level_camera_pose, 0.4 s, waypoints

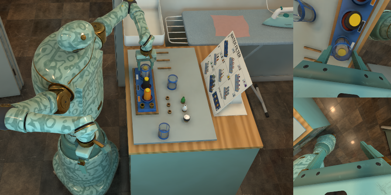R -184 1195 691, 0 100 0, -28 0 -96, 110. L 36 1427 1425, -1 100 0, -98 -1 -18, 63. Base. Camera 2427, 2 77 64, 100 -3 0
R454799423500600500472500404110 L509857606499600500402499482063 B500500500

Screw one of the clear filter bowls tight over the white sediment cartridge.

L509857606499600500460500408063
